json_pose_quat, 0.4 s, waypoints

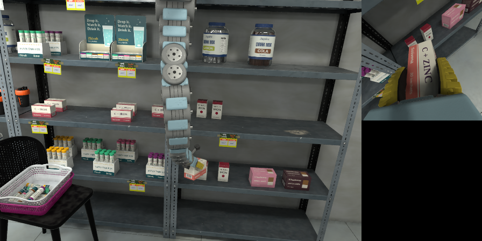R 374 -119 753, 74 -33 -58, -47 -88 -11, 66. Base. Camera -990 -88 1473, 95 4 -32, 6 -100 4
{"arm": {"position": [0.374, -0.119, 0.753], "rotation": [0.064, 0.857, -0.240, 0.452], "gripper": 0.066}, "base": [0.000, 0.000, 0.000]}

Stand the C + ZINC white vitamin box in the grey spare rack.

{"arm": {"position": [0.408, -0.207, 0.815], "rotation": [0.163, 0.783, -0.423, 0.427], "gripper": 0.057}}
